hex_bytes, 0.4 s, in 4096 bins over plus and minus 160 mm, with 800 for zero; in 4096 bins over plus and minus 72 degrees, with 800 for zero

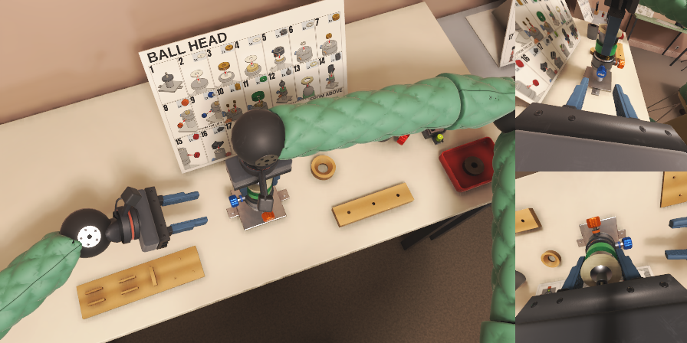R 3 824 305, 0 100 0, -94 0 -35, 53. L -120 843 260, 88 35 32, 35 0 -94, 45. Camera 950, 0 93 37, 100 0 0

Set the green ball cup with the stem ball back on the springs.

80C7FE84F800800800A0C80080080080080080096C
